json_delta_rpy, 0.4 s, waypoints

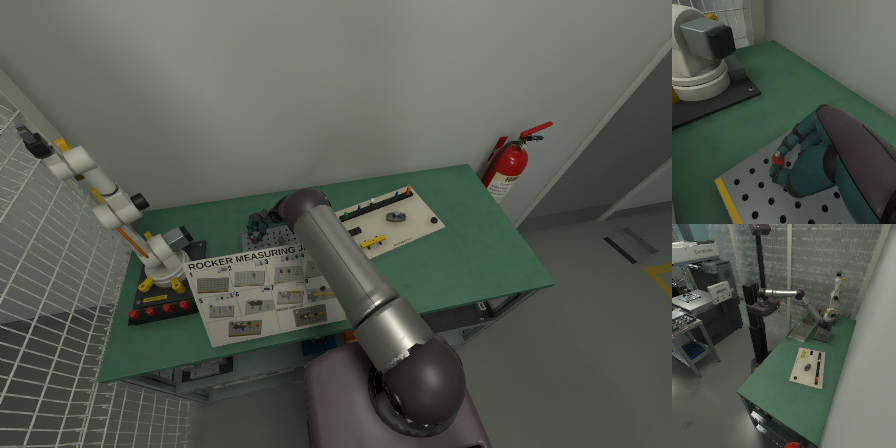R 649 319 70, -34 44 -83, 79 62 0, 4, tips 15 33 124, 16 58 125, 7 45 63, -10 43 56, -22 41 51. Base. Head -11 53. Camera 17 141 927, 59 -12 -80, -20 -98 0

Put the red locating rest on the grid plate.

{"arm": {"position": {"x": -1.4, "y": 3.5, "z": -11.5}, "rotation": {"roll": 0.1, "pitch": -0.1, "yaw": -0.2}, "grip": 0.00, "thumb": {"thumb_x": 1.6, "thumb_y": 11.6, "thumb_z": -3.5}, "index": {"index_x": 1.5, "index_y": -10.2, "index_z": -3.3}, "middle": {"middle_x": 0.0, "middle_y": 0.0, "middle_z": -0.1}, "ring": {"ring_x": -0.1, "ring_y": 0.3, "ring_z": -0.2}, "little": {"little_x": 0.4, "little_y": 0.0, "little_z": 0.0}}, "base": {"forward": 0.0, "left": -0.1, "turn_left": 0.0}, "head": {"pan": 0.0, "tilt": -0.4}}
